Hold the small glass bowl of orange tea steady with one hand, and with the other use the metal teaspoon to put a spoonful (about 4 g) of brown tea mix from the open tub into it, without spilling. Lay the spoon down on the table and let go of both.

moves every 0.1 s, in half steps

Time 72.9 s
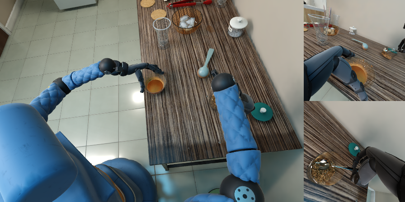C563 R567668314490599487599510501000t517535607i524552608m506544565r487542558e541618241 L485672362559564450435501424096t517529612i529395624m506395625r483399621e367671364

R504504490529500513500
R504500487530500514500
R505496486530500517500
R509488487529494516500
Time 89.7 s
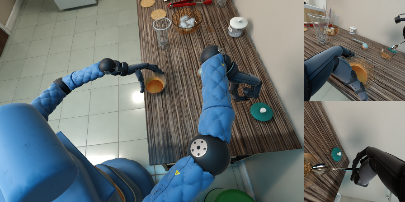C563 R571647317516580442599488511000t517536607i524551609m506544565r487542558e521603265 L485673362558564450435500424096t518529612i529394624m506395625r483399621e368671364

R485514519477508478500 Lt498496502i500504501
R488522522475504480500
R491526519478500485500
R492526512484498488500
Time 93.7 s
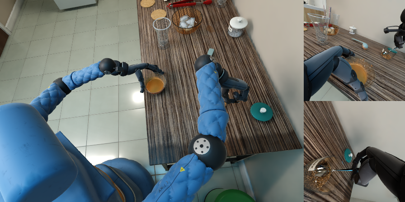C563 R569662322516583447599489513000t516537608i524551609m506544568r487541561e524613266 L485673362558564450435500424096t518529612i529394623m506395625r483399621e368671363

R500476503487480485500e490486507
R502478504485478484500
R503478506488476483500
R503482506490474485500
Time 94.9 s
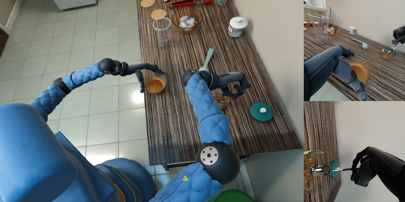C563 R573653326561563452576471559000t516537608i524551609m506544569r487541561e527604259 L485673362558564450435500424096t518529612i529394623m506395625r483399621e367671363

R498506493500494497500e503500497
R498516487500488494500e509500487
R500518489500490497500e508504491
R498514493500496503500
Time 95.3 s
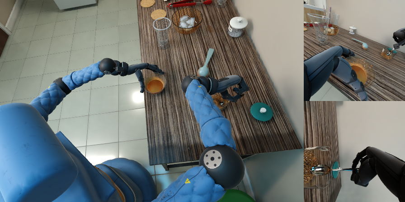C563 R573656325566561456571469563000t516537608i524551609m506544569r487541561e528604256 L485673362558564450435500424096t518529612i529394623m506395625r483399621e368671364

R500512497503498508500
R503508497505500513500
R504506496505500515500
R504508496506500517500
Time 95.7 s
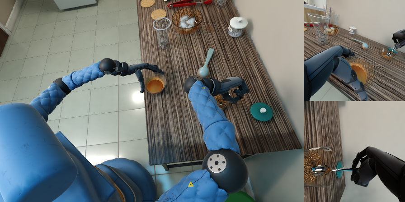C563 R573659325560568458573474563000t516537608i524551609m506544569r487541561e530604254 L485673362558564450435500424096t518529612i529394623m506395625r483399621e368671363

R504508496506500517500
R504508496506500517500
R501508496505500515500
R500510497505500515500
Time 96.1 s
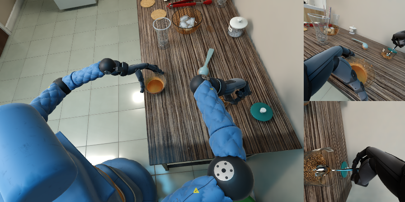C563 R573661324551577461576481562000t516537608i524551609m506544569r487541561e533606251 L485673362558564450435500424096t518529612i529394623m506395625r483399621e368671363

R499510499505500515500
R497510500505500515500
R496510502505500513500
R497510503505500513500
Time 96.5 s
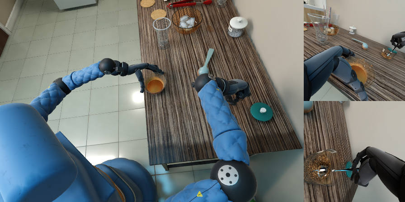C563 R573664325542583464578488561000t516537607i524551609m506544569r487541561e534607250 L485673362558564450435500424096t518529612i529394623m506395625r483399621e368671363

R496510504505500513500
R496508504503500511500
R496504502502500507500
R497502500
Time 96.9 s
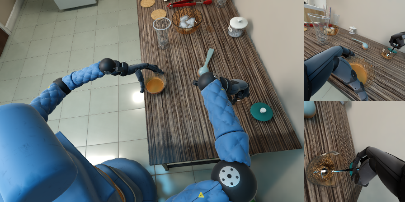C563 R572666326535587466579492561000t516537607i524551609m506544569r487541561e535609249 L485673362558564450435500424096t518529612i529394623m506395625r483399621e368671363

hold
hold
hold
hold
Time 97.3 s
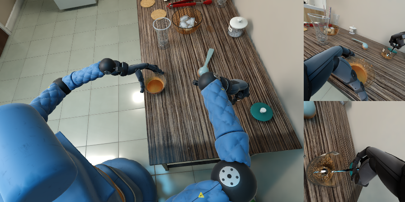C563 R572666326534588466579493561000t516537607i524551609m506544569r487541561e535609249 L485673362558564450435500424096t518529612i529394623m506395625r483399621e368671363

hold
Lt497496503i501504502
hold
hold
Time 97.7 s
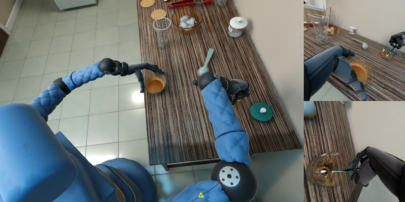C563 R572666326534588466579493561000t516537607i524551609m506544569r487541561e535609249 L485673362558564450435500424096t517529612i529394623m506395625r483399621e368671363

hold
hold
hold
hold
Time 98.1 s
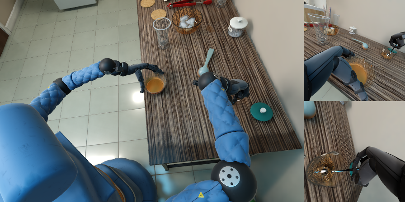C563 R572666326534588466579493561000t516537607i524551609m506544569r487541561e535609249 L485673362558564450435500424096t517529612i529394623m506395625r483399621e368671363

hold
hold
hold
hold
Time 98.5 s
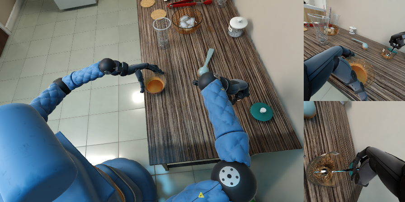C563 R572666326534588466579493561000t516537607i524551609m506544569r487541561e535609249 L485673362558564450435500424096t517529612i529394623m506395625r483399621e368671363

hold
hold
hold
hold
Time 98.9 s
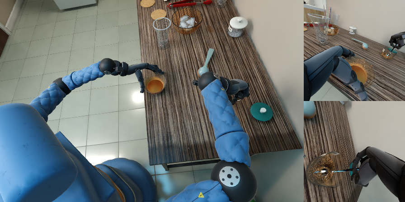C563 R572666326534588466579493561000t516537607i524551609m506544569r487541561e535609249 L485673362558564450435500424096t517529612i529394623m506395625r483399621e368671363

hold
Lt498497501
hold
hold
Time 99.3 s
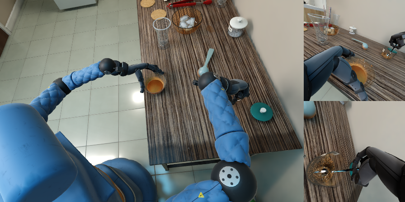C563 R572666326534588466579493561000t516537607i524551609m506544569r487541561e535609249 L485673362558564450435500424096t517529612i529394623m506395625r483399621e368671363

hold
hold
hold
hold
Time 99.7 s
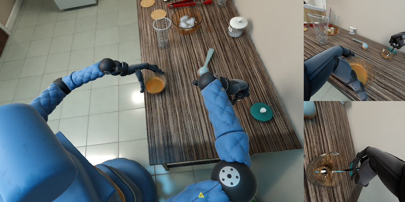C563 R572666326534588466579493561000t516537607i524551609m506544569r487541561e535609249 L485673362558564450435500424096t517529612i529394623m506395625r483399621e368671363

hold
hold
hold
hold
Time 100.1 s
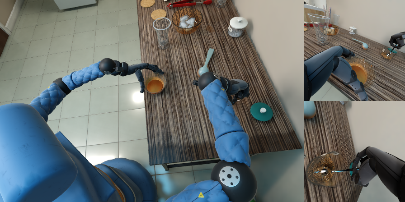C563 R572666326534588466579493561000t516537607i524551609m506544569r487541561e535609249 L485673362558564450435500424096t517529612i529394623m506395625r483399621e368671363

hold
hold
Lt499496502
hold
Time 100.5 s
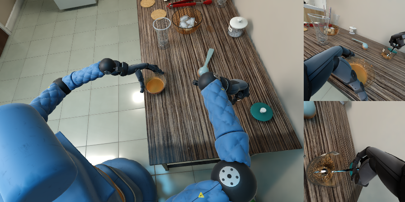C563 R572666326534588466579493561000t516537607i524551609m506544569r487541561e535609249 L485673362558564450435500424096t517529612i529394623m506395625r483399621e368671363

hold
hold
R503502497504496504500
R506502497510494510500
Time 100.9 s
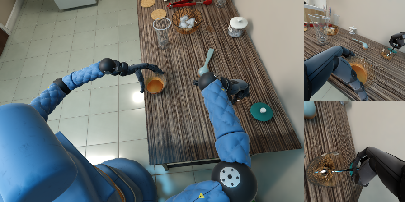C563 R572666326534588468578493562000t516537607i524551609m506544569r487541561e535609248 L485673362558564450435500424096t518529612i529394623m506395625r483399621e368671363

R508502494510496512500e509504484
R507500495509496514500
R508500497508498515500
R511500497506500517500
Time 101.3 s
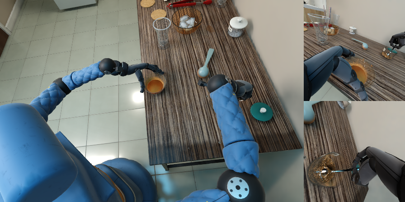C563 R574667326524594475577497563000t516537607i524551609m506544569r487541561e538609244 L485673362558564450435500424096t518529612i529394623m506395625r483399621e367671363

R508500497505500518500
R508500497505500521500
R508502497507500522500
R510504495507500525500
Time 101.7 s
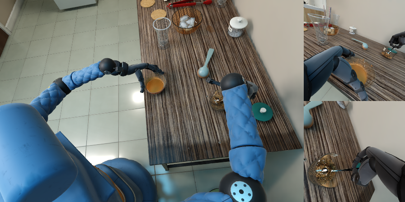C563 R575668326509597478577507563000t516537607i524551609m506544569r487541561e539612243 L485673362558564450435500424096t518529612i529394623m506395625r483399621e367671363

R508506497508500529500
R510504498510500531500
R511500497508500532500
R514496497510500534500
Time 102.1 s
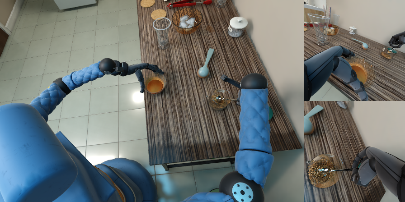C563 R577669326485598484574522564000t516537607i524551609m506544569r487541561e539617243 L485673362558564450435500424096t518529612i529394623m506395625r483399621e367671364

R513488495511504532500
R505480494508508529500
R486480501505510521500
R463484507503510514500
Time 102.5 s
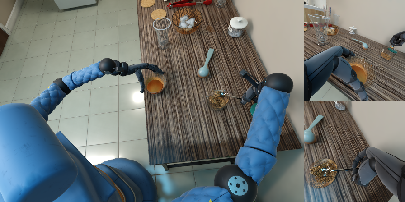C563 R577666326464593491571534562000t516537607i524551609m506544569r487541561e538619247 L485673362558564450435500424096t518529612i529394623m506395625r483399621e367671364

R449484510503508508500e502490491
R443486515503506506500e501488490
R436490517502506504500e501490496
R429492521501506501500
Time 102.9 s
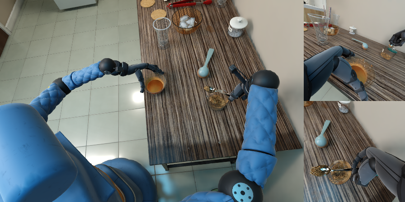C563 R565663330459591495572536559000t516537607i524551609m506544569r487541561e539616243 L485673362558564450435500424096t518528612i529394623m506395625r483399621e367671363

R424494523500506500500
R424494523500506500500
R422496523500506500500
R420498524500506500500
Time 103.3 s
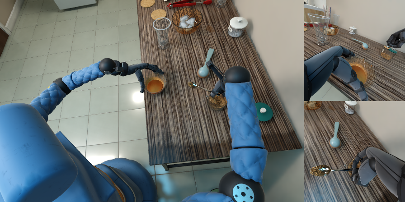C563 R548663335459591497575536555000t516537607i524551609m506544569r487541561e539614244 L485673362558564450435500424096t518528612i529394623m506395625r483399621e367671364

R420500524499506501500e486490527
R422504526500506503500e484490529
R422508526501506501500e484496532
R422512523500506500500e483498533
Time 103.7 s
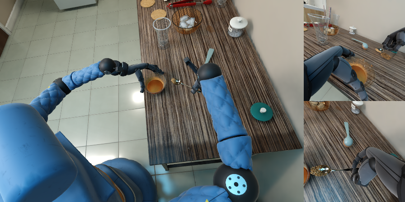C563 R530664341458591499577536552000t516537607i524551609m506544569r487541561e536611249 L485673362558564450435500424096t518528612i529394623m506395625r483399621e367671363

R420510524500506500500
R422508526500504500500
R419506526499504499500
R423502524500506497500
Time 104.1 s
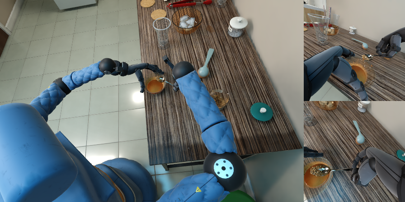C563 R512667347459591500580536548000t516537607i524551609m506544569r487541561e531610257 L485673362558564450435500424096t518528612i529394623m506395625r483399621e368671363

R452500513500504497500
hold
hold
hold
